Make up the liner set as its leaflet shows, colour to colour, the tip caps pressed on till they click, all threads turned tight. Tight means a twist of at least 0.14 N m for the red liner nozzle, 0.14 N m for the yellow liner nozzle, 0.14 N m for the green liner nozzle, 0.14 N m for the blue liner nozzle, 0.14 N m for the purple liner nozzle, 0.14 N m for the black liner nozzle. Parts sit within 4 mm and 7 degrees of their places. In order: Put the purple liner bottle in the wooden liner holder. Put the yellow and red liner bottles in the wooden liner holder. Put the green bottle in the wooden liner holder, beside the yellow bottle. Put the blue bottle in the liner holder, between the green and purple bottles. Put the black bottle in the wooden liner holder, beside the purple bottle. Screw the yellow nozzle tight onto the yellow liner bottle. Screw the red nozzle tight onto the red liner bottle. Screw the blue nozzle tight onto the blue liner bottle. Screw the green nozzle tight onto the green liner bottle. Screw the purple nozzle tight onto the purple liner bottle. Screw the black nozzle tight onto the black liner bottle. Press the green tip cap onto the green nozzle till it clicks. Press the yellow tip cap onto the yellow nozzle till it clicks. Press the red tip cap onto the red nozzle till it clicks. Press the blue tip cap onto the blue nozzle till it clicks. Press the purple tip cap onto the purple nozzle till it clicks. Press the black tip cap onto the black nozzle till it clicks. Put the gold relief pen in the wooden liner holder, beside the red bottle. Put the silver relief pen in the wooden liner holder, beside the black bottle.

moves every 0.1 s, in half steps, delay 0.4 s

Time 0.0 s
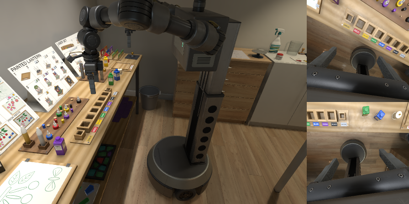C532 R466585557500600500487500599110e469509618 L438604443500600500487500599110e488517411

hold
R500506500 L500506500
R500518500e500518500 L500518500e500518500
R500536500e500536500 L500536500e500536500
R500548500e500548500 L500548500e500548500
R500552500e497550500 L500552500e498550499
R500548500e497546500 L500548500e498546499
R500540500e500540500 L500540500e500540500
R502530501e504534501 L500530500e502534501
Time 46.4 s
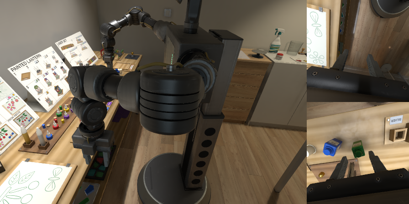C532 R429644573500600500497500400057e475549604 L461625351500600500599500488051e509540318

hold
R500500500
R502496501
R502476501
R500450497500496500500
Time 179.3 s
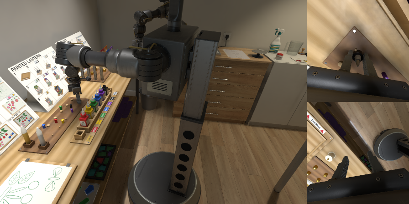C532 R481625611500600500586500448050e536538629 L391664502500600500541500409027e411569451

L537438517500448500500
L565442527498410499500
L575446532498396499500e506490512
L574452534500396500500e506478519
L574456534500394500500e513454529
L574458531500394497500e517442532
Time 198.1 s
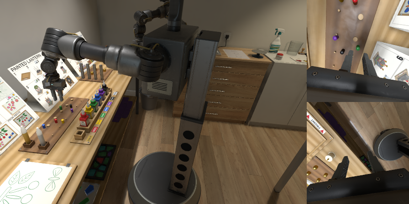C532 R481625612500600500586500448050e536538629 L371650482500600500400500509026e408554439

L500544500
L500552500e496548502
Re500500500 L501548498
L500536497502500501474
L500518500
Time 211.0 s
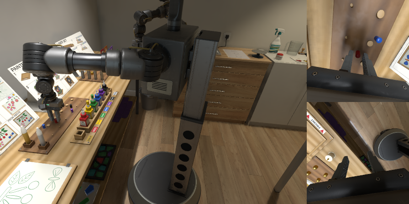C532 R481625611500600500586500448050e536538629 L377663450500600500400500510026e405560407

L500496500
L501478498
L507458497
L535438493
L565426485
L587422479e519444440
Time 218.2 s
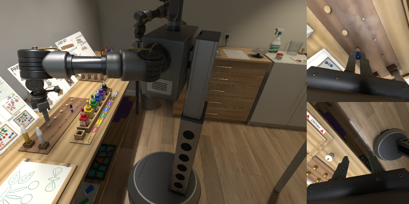C532 R481625611500600500586500448050e536538629 L375651446499600500559501420012e406557399

L591454575e504450562
L591454575e507456566
L593454577e509460570
L591456575e518446582
L589460571e522448582
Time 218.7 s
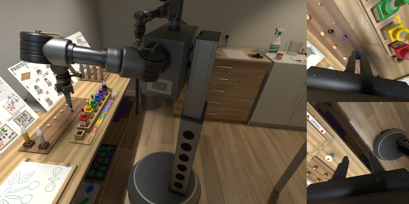C532 R481625611500600500586500448050e536538629 L399639466499600500559501420012e407545412

L564482551e514476559
L538506530e505504538
L513512512e499508514
L502506501
hold
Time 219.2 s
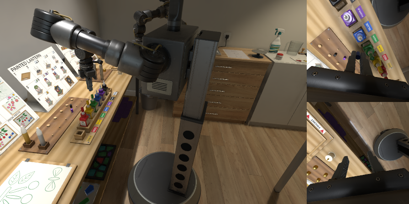C532 R481625612500600500586500448050e536538629 L423628485499600500559500420012e411534432

hold
L502504501
L500512500
L498518499
L498520499
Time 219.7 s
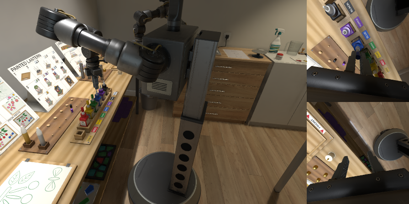C532 R481625611500600500586500448050e536538629 L426629487500600500559500420012e411535434

L500522500
L500520500
L500516500
L500510500
L500510500
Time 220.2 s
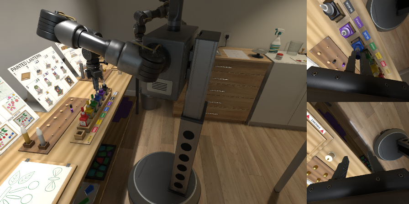C532 R481625611500600500586500448050e536538629 L426633487500600500559500420012e410538435

hold
hold
L500504500
L500500500501500498513
hold
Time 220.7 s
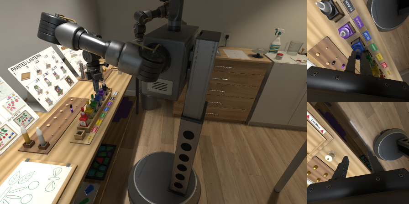C532 R481625611500600500586500448050e536538629 L425635487499600500560500420012e410540435

hold
L501498498
L501494498
L500476500
L494462498500496500500
L467468488500474500500
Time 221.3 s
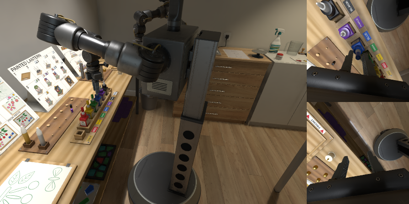C532 R481625611500600500586500448050e536538629 L425635487500600500560500420025e410540434

L435490478500448500500e496496465
L412526471500428500500
L405558468500416500500
L401576466500412500500
L403574467500414500500
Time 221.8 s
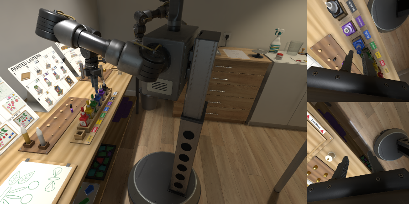C532 R481625612500600500586500448050e536538629 L421629486500600500570500428025e410536429

L417564472500424500500
L436550479500442503500e495538494
L465528487500468503500
L488510496
hold
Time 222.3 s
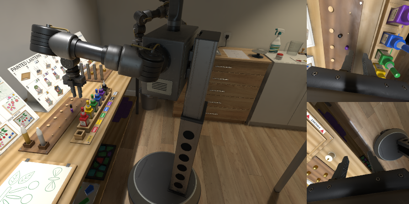C532 R481625611500600500586500448050e536538629 L395645478501600500600499496025e406552423

L502500501500500500500
hold
L500502500
L500514500
L500528500
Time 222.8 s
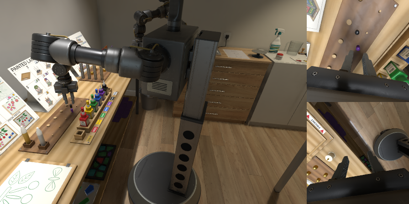C532 R481625611500600500586500448050e536538629 L389650475500600500599500516025e405554422

L500544500
L500552500
L500546500
L500536500499500502475
L502520501
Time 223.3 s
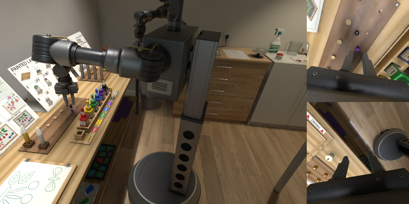C532 R481625611500600500586500448050e536538629 L389654476500600500599500517025e405558423

hold
hold
hold
hold
L501496498
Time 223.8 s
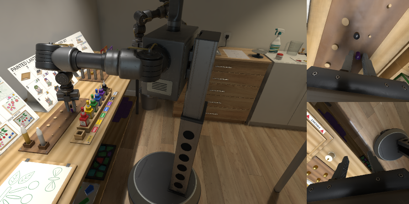C532 R481625611500600500586500448050e536538629 L389663476500600500599500517013e405564425

L501478498
L506456505
L531438522
L558426542e505450521
L575424556e509446539
L583428562501500498500e513444547
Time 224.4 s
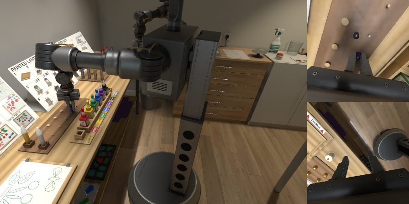C532 R481625611500600500586500448050e536538629 L389660476500600500599501517012e405561424

L586430562e519438553
L586428562e524436559
L586432559e529442563
L584440561e535440565
L563472546e529462553
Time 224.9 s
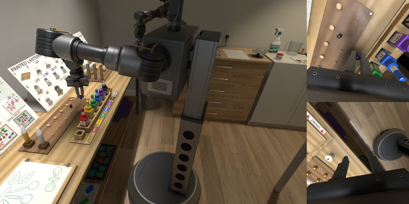C532 R481625612500600500586500448050e536538629 L407641488499600500599501517012e408546434

L537502527e516490536
L515512511e504506515
hold
hold
hold
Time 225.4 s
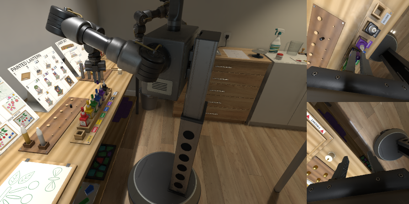C532 R481625612500600500586500448050e536538629 L427628503499600500599501517012e415535448

L500504500
L500512500
L498518499
L498522499
L500520500
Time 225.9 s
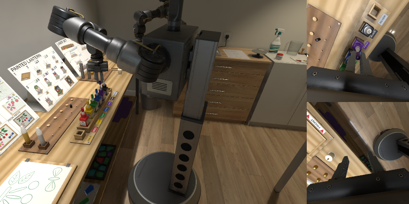C532 R481625611500600500586500448050e536538629 L427629503500600500599500517012e415536448

L502518501
L502516501
L500512500
hold
hold
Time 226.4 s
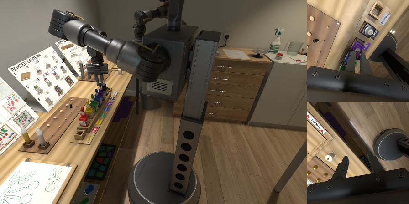C532 R481625611500600500586500448050e536538629 L427634503500600500599500517012e414539449

hold
L501504498
L501500498498500499513
hold
L500500500500500500500
hold
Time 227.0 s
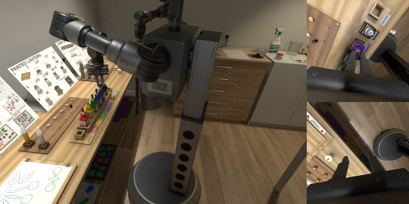C532 R481625611500600500586500448050e536538629 L427635504500600500599500517012e414540449

L500494500
L501478498
L497460498500498500500
L477454491500490500500
L454462482500478500500
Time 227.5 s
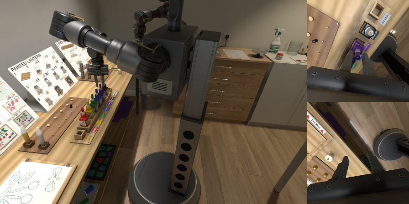C532 R481625611500600500586500448050e536538629 L427635504500600500599500517025e414540450

L428502473500464500500
L409540466500454500500e479534468
L400564460500450500500e478546469
L400566460500450500500
L404564463500450500500
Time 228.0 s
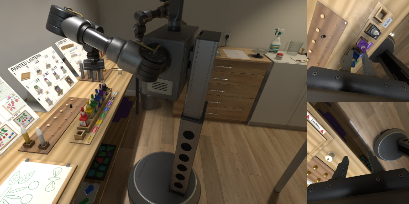C532 R481625612500600500586500448050e536538629 L421626501500600500596500528025e414535445

L405562464500450503500
L419554469500458503500
L436544476502468501500
L465524487502482501500
hold
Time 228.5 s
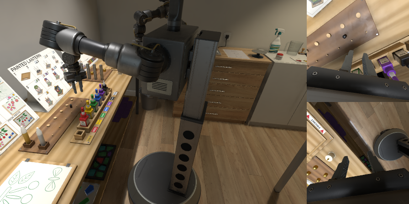C532 R481625611500600500586500448050e536538629 L392644490500600500571500571025e408549437

L499498502499500502500
hold
hold
L502514501
L502530501
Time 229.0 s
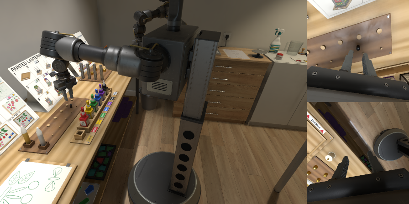C532 R481625611500600500586500448050e536538629 L383650487500600500559500581025e407555436

L500546500
L500552500
L501548498
L500536500500500500475e500520507
Re500500500 L498518499e501506506
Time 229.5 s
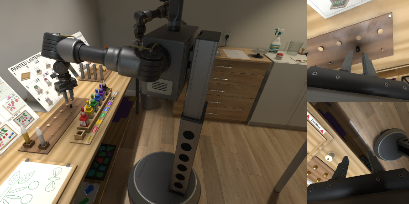C532 R481625611500600500586500448050e536538629 L384654487500600500559500581025e407557437

hold
L500498500
L503500500
L502474501
L510450507
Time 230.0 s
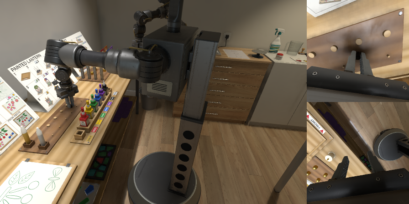C532 R481624612500600500586500448050e536538629 L383663487500600500559500581013e407563439

L541434529502506501500
L574428551500514500500
L592428564500516500500e515448538
L599432568498516499500e521448550
L599434568498516499500e526450556
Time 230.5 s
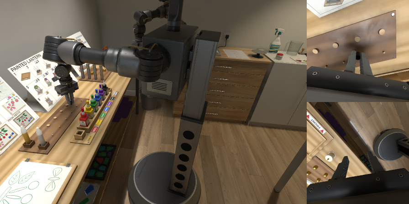C532 R480625611500600500586500448050e536538629 L387654490500600500560500580012e407558438

L599434568500518497500
L599434568501518498500
L597442567501516498500
L574470551498512499500
L545498533498508499500
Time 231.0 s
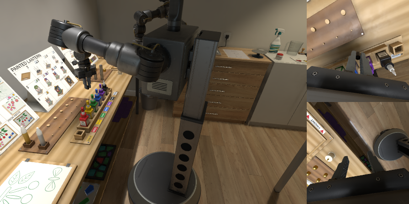C532 R481625612500600500586500448050e536538629 L412636508499600500572501570012e413545450

L519508514
L505504504
hold
hold
L500506500
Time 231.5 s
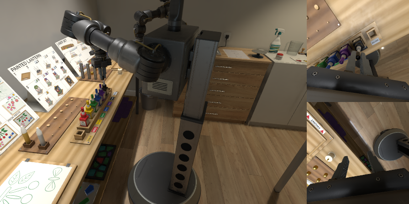C532 R481625612500600500586500448050e536538629 L429629519500600499578501562012e420541462

L500512500
L500518500
L500520500
L501522498
L501518498
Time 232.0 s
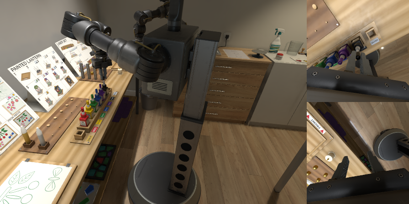C532 R481625612500600500586500448050e536538629 L429630519500600500578500562012e419542462

L500514500
L500512500e500500500
hold
hold
hold
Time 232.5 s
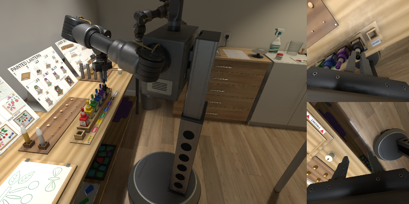C532 R481625611500600500586500448050e536538629 L429635519500600500578500562012e419545463

L500504500
L500500500500500500513
hold
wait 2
L501494498
L500472497
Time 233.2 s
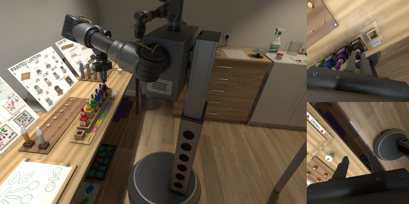C532 R481625611500600500586500448050e536538629 L429635519500600500578500562014e419544463

L494452488
L472458450
L448478408
L431496384e457488385
L427504376501500498503e465490381
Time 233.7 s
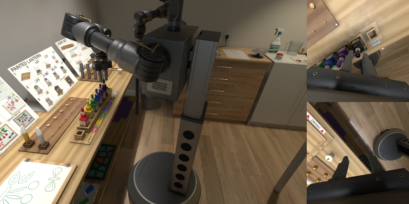C532 R481625612500600500586500448050e536538629 L429630518500600500578500562025e419541461

L431506377e472498379
L433504381
L432504379
L430504378
L430504378e506498396
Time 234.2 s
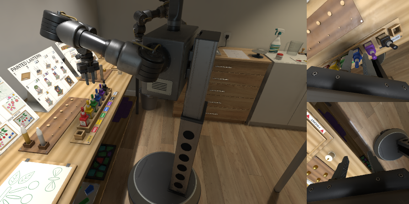C532 R480625611500600500586500448050e536538629 L412628490500600501578499562028e410538432

L430506381497500500503
L432504382
L430504378
L430506378
L430506378e520508431
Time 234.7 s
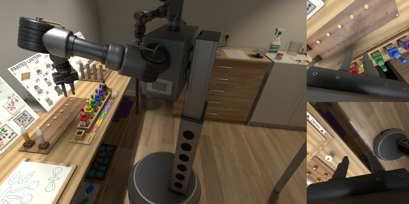C532 R481625611500600500586500448050e536538629 L393629458500600501578499562031e409539402

L430506378e519504447
L431504384499500502503e515504459
L439502397e510506473
L452502416e506508482
L471502452e502504494
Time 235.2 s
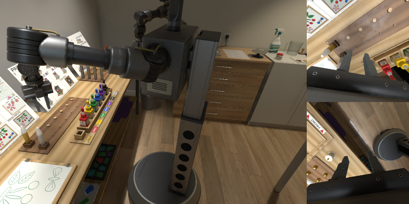C532 R481625611500600500586500448050e536538629 L375631425501600500578499562031e414542382

hold
hold
L500498503
hold
hold
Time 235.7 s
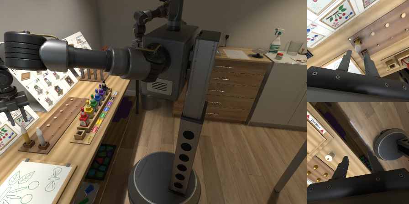C532 R481625611500600500586500448050e536538629 L364631407500600500578500562034e415543378

L500520500
L500540500
L500556500
L502564501
L501560498e494544498
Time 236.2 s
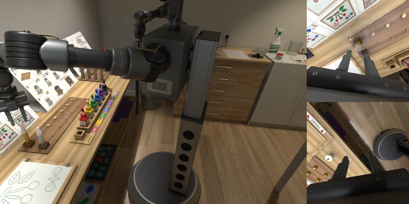C532 R481625611500600500586500448050e536538629 L364633407500600500578500562034e415544378

L501546498502500501475e496540495
L501526498e497520500
L500508500500500500500e500502500
L502500501e500502500
L502496501
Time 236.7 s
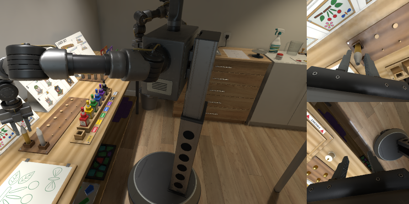C532 R481625611500600500586500448050e536538629 L364648407500600500578500562034e413554379

L500484500
L500468500
L502452501
L506438502
L521422505
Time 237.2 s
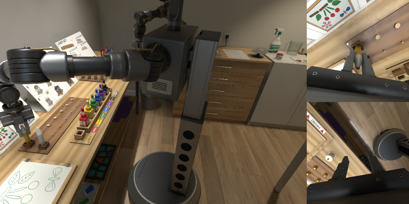C532 R481625611500600500586500448050e536538629 L364648407500600500578500562020e413554379

L539410511e525442476
L562404517e533430472
L581410524e539428469
L601456528e536452467
L613510532
